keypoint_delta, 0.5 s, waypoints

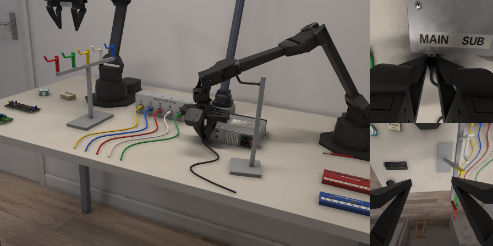R -383 146 1208, 1 100 -1, 92 -1 -40, 66. L 87 452 1035, 8 99 14, 91 -2 -40, 10. Camera 1268, 2 36 93, 100 -5 0

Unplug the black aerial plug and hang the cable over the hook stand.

R500500500500500500500500500 L495496452488502492504502484
